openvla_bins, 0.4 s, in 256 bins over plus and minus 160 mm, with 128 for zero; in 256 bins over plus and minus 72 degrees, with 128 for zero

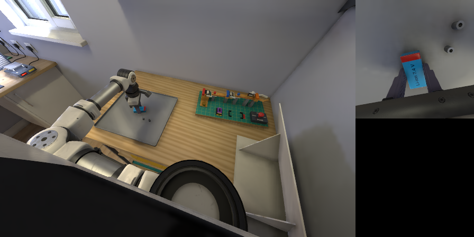R -234 -58 723, 0 59 81, 8 81 -59, 34. Base. Head 18 54. Camera 571, 0 -59 -81

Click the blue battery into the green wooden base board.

148 118 111 128 129 130 0 128 128 128 128 128
